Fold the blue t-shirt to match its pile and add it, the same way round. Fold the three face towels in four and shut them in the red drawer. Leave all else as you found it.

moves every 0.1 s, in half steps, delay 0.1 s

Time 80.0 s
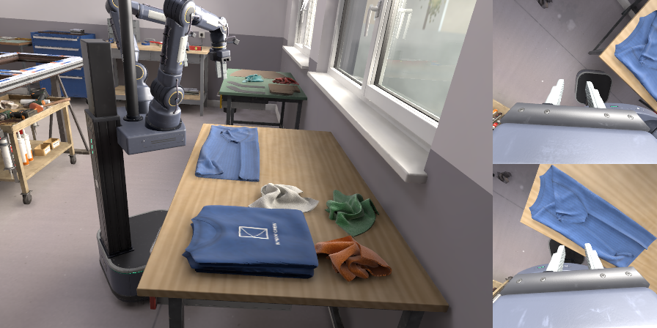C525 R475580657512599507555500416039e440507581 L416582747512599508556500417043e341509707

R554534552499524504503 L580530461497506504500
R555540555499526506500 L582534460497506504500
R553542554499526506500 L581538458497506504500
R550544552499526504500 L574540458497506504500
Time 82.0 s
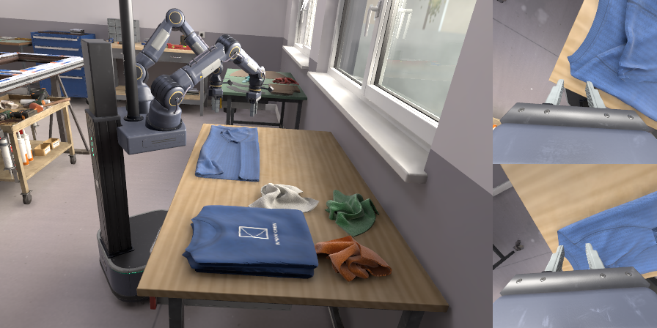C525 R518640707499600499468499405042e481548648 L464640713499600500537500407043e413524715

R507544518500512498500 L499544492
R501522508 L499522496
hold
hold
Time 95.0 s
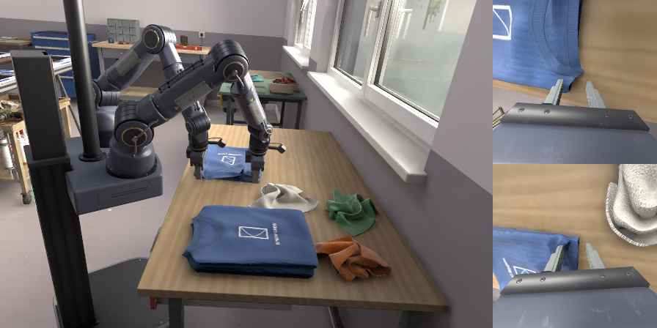C525 R517654546500597525502525403044e488537491 L462654548500597525494525403044e425532555

R497466495478506500500 L499468496478494498500
R497456506484504499500 L497458506484496499500
R498458524490502500500 L498456524490498500500
R499464538 L497464540
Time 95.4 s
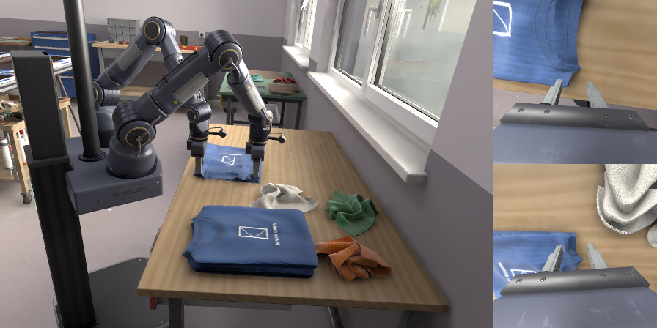C525 R517647546501599510499510401049e482531498 L462647548500599510498510401048e422527567

R497478530 L498478532498500500500
L498492512500500500503
R498496502
hold
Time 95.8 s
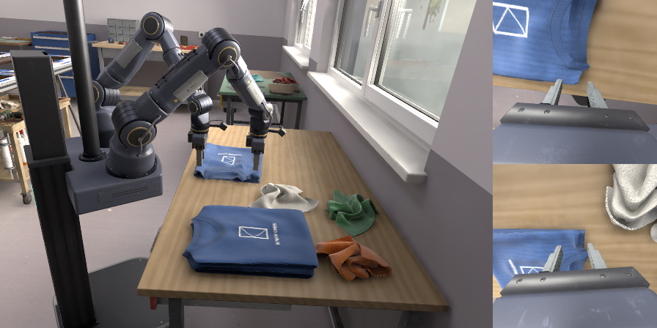C525 R517643551500600509498509400049e481530502 L462643553500600509498509400048e419524574

hold
hold
hold
R498514502500502500503e510512502 L497512504500502500497
R495528503500504500506e515520509 L496528509500502500494
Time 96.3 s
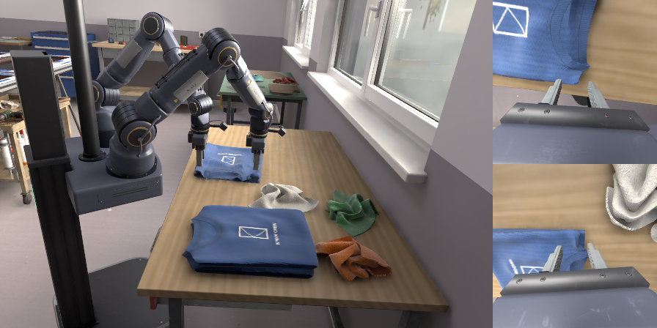C525 R517643551500600509498509400049e481530501 L462643553500600509498509400051e419524573

R495540503500506500500e516522515 L496540513502504500500
R493546503500506500504 L494546511504506499500
R495540503 L495542507504506499500
R498532502500502500500 L497532504502504500500
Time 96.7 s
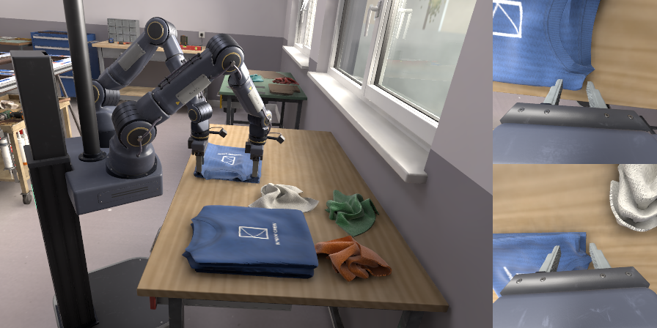C525 R516652552500600509495509401056e484535504 L462651555500599510495510401045e424528572

R498526502 L498526502
R498520500 L498520502500500500497
R496512499 L498512500500500500496
R498506500 L498506500
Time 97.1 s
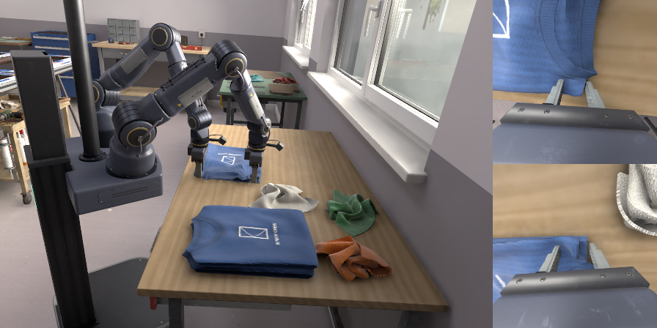C525 R516658552500600509494509401056e486539507 L462658556500599511493511401043e427532570

hold
L498502500
R496502499500502500500
L498502500498500500503
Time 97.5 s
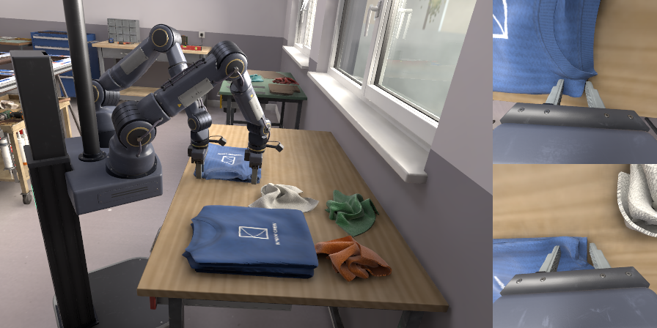C525 R516658552500600510494510401056e487539507 L462659556500599512493512401042e428533569

hold
hold
R497502504500498500492 L498502502500500500495
R497502506502498500484 L497502504502500498490
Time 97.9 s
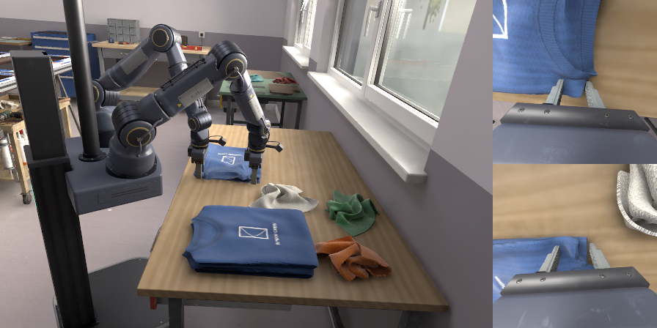C525 R516659552501599510493510401056e487539507 L462659555500599511493511401045e428533569

R497502508502500500500 L499502508502500498487
R497500508502500500476 L497502508502500500481
R498500510502500500500 L497502508
R497502506502500500490 L497502504500500500490
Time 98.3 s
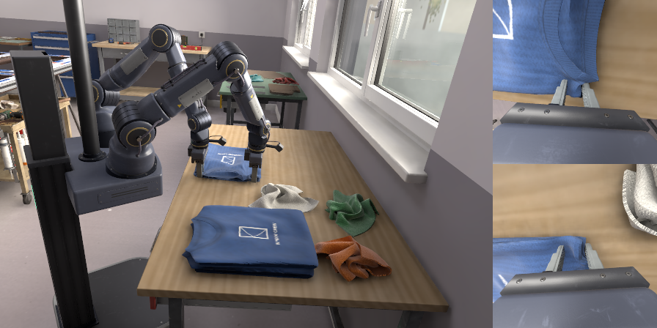C525 R516658554500599512493512401034e487539506 L462658557500599514493514401027e427532568

R497504504502500500490 L497502504502500500500
R497504506502500500490 L497504504502500500490
R497504506502500500490 L497504506502500500490
R497504506502500500490 L497504506502500500493
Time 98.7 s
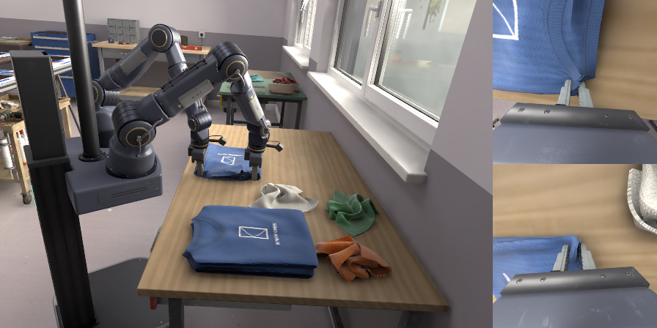C525 R516658555500599515493515401018e487540506 L462658558501599515493515401014e427532568

R499504506502500500491 L497504506
R499504508502500500492 L497506508502500500495
R496506509502500500494 L496506509502500500495
R497506508502500500494 L497506508
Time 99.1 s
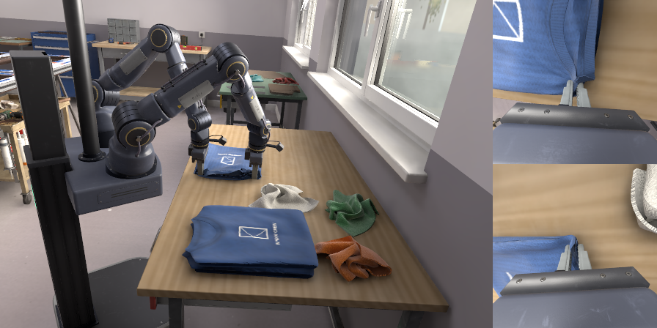C525 R516658557500599517493517402011e488540505 L462658558501599517493517402007e427532567

R497506506502500500495 L497506508
R500506502500500500495
hold
hold
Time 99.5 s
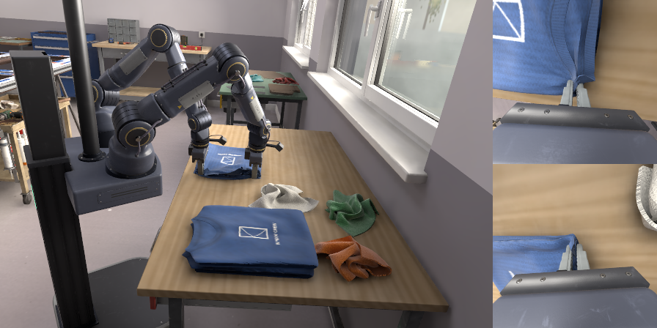C525 R516658558500598518493518402008e488540505 L462658559501599517493517402007e427532568

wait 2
R498498500 L495498505
R498490502 L495488507
R497476504496500499500 L497476508
R497464506 L497464508498500500500
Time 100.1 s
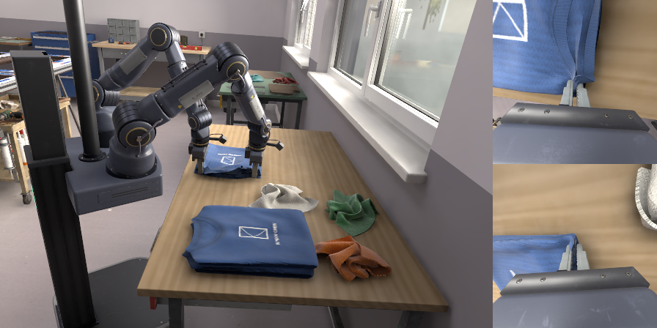C525 R516656558500599517493517402007e487540505 L462656560501599517493517402007e426531568

R499458508496500499500 L495460507496500501500
R498460510496500499500 L497460508496500501500
R498458510496500499500 L499460508496500499500
R497460508 L499462508496500499500
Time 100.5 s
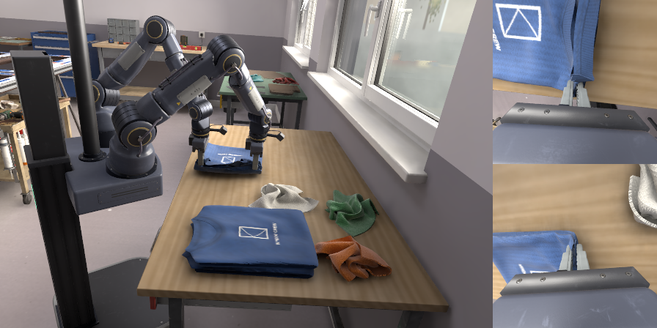C525 R516648560500599514493514401007e484535506 L462648562500599514493514401007e422526573

R497468506498500500500 L497468506
R497476506498500500500 L497478504
R498488502498500500500 L498488502
hold
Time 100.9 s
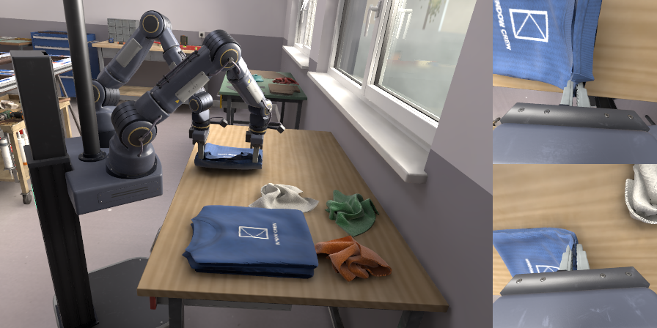C525 R516642561500599512493512401007e481532506 L462642563500599513493513401007e417523577

hold
hold
hold
R497484504 L497486504498500500500
R498468510 L499468508
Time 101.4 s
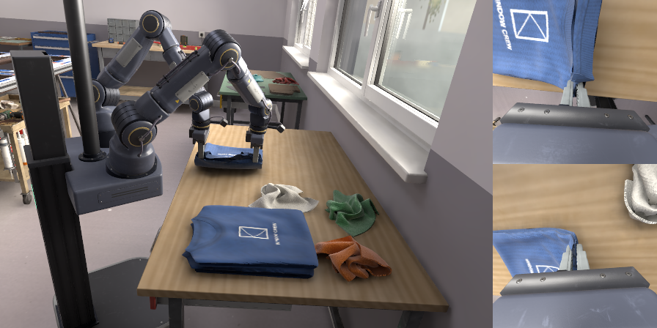C525 R516642561500599512493512401007e481532506 L462642563500599513493513401007e417523577

R499450516 L498450514
R497438518498500500500 L497440518
R496434520 L496436520
R498434522498500500500 L498434522498500500500
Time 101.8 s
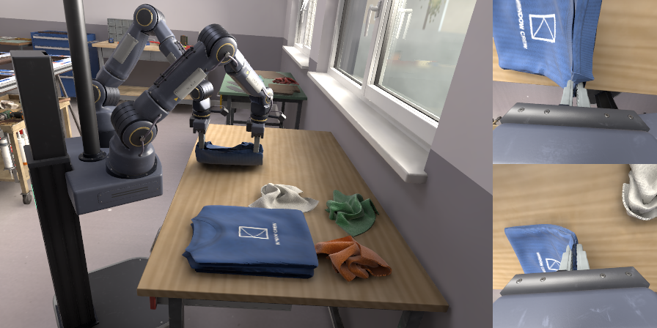C525 R517630564500599512493512401007e478528505 L462630566500599512493512401007e411518581

R500436524 L500436524
R500434524498500500500e491492503 L499436526
R499436526 L499436526498500502500
R499438528498500500500 L499438526498502502500
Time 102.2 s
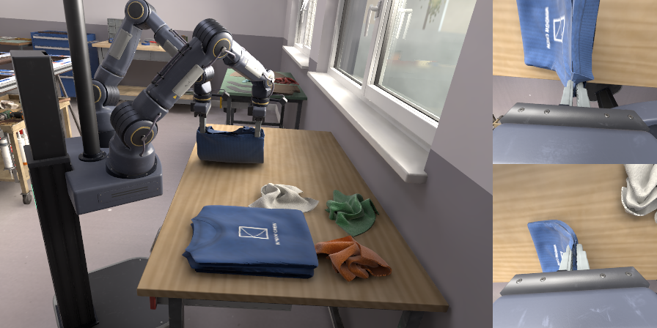C525 R517616569500599510493510401007e475525505 L462616571501599510493511401007e402513587

R500436535498502500500 L499438530
R499436538498502500500 L498436534498502500500
R500440536498502500500 L498438536
R500440535498502500500 L499440538498502500500
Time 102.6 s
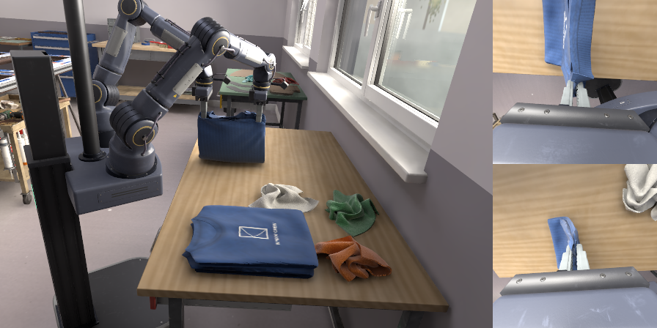C525 R517603577500600509492509401007e473524509 L463603578501600509492509401007e395511591

R499442528498502500500 L500442536498502502500
R498444522498504500500 L502446537498504502500
R500448510498508500500 L502448537500508500500
R497452504498514500500 L501450539500514498500
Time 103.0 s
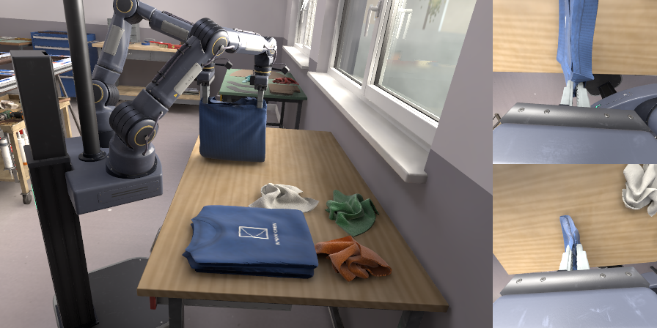C525 R518591583501600507489508401007e471525514 L463591586500600507489507401007e389510595

R496452499500520500500 L503452541500520498500
R494452499500522498500 L502454543500522500500
R494454497498522498500 L504456543500522500500
R494456497498522498500 L506456544500522498500
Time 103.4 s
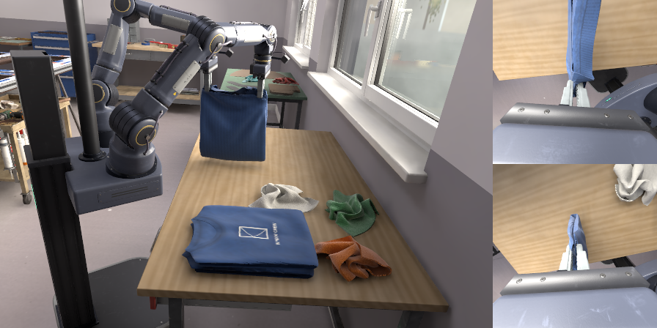C525 R517581583502600507475507404007e469524516 L464580596502600506475507403007e386509597

R492460497500524498500 L506460544500524498500
R491462496500524498500 L507462542500524498500
R492466497500522498500 L508466536500522498500
R493470495500522498500 L509470532502522498500
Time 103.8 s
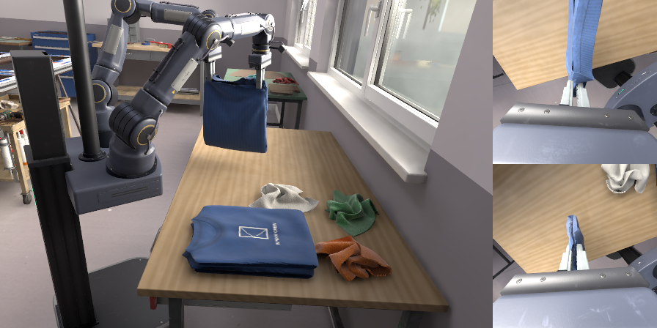C525 R516572582505600506458507409007e466522516 L466572605505600505458507409007e385510600

R491472494500524498500 L511474530504522499500
R489474494502522498500 L510476526504522499500
R489476494505522497500 L512476526505522497500
R487476492505522497500 L512476526505522497500
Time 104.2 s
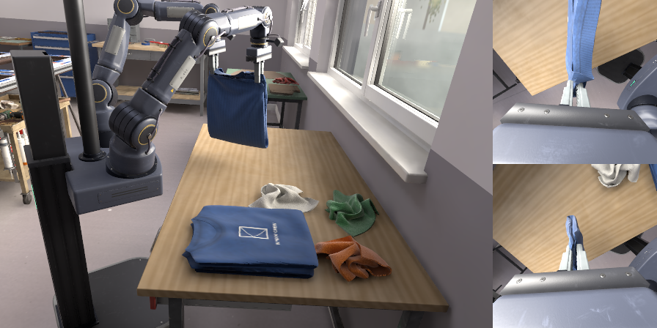C525 R514566581507600506444509418007e463520516 L469567612507600506444509418007e387511602

R485478491504522499500 L512478524505522497500
R485480491504524499500 L514480523505524497500
R486482489505522497500 L512482523507522497500
R484482487505522497500 L513484521506522499500
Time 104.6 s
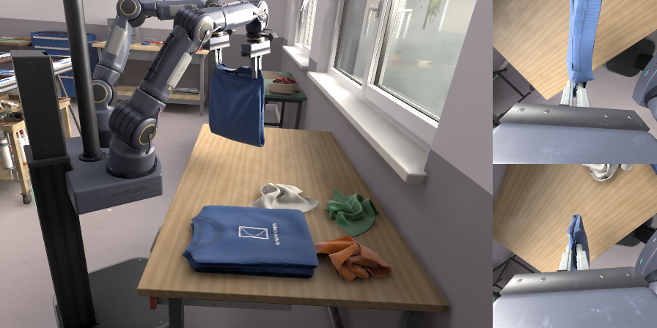C525 R512562580510599508431513429007e460517513 L473562617510599508431513429007e389512604

R482484487505524497500 L515486517504522499500
R484488487505522497500 L516488515505522497500
R486492489504518499500 L512490512505518497500
R487494492504512499500 L509494508502514498500
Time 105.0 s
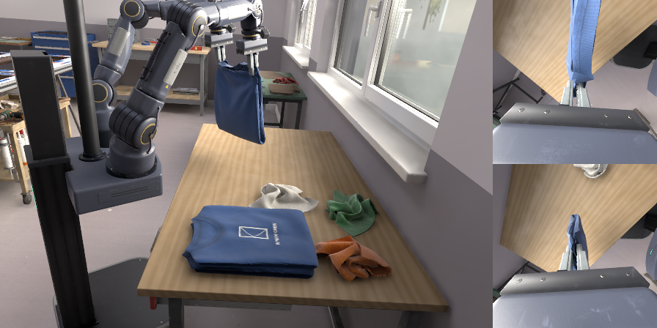C525 R508559577514599510420517443007e455513508 L476559622513599510420517443007e392514605

R493496495502506500500
R496498497500502500500
L498498500502500498500
hold
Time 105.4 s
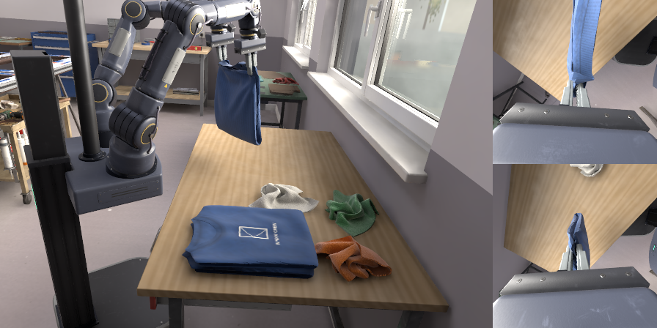C525 R507559577514598510418517445007e455512507 L477559622514599510418517445007e392514605

R498498498
hold
hold
L498498498
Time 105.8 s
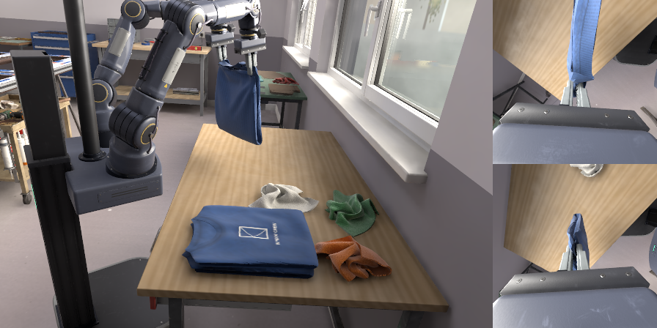C525 R507559577514598510418517445007e455512507 L477559622514598510418518445007e392514605

R498498498 L499498496
hold
hold
hold
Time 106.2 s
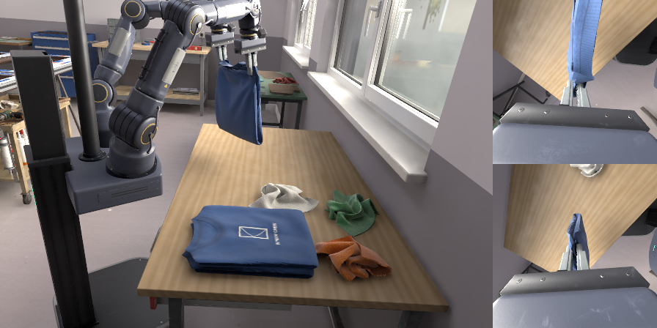C525 R507559577514598510418517445007e455512507 L477559622514598510418518445007e392514605

hold
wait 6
B500499498
B498493491
B495484479
